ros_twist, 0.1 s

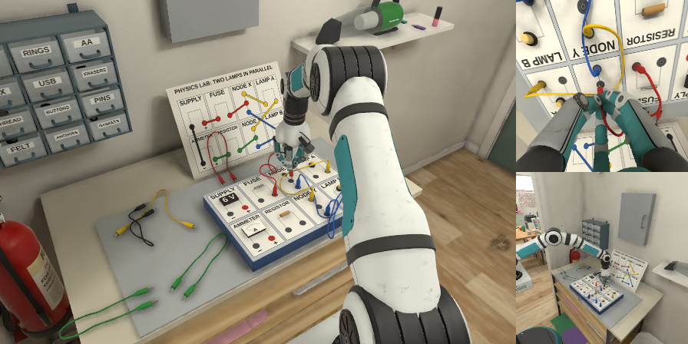R 671 -297 118, 0 0 -100, 90 45 0, 1, tips 0 -8 147, 12 -5 149, 5 6 146, -7 6 147, -12 -5 149. Base. Camera -35 255 811, 66 -41 -63, -52 -85 1

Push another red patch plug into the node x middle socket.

twist: {linear: {x: 0.010, y: 0.002, z: -0.014}, angular: {x: 0.00, y: 0.00, z: 0.00}}
gripper: {position: 0.000}
thumb: {thumb_x: 0.000, thumb_y: 0.000, thumb_z: 0.000}
index: {index_x: 0.000, index_y: 0.000, index_z: 0.000}
middle: {middle_x: 0.000, middle_y: 0.000, middle_z: 0.000}
ring: {ring_x: 0.000, ring_y: 0.000, ring_z: 0.000}
little: {little_x: 0.000, little_y: 0.000, little_z: 0.000}
cmd_vel: {linear: {x: 0.000, y: 0.000}, angular: {z: 0.00}}
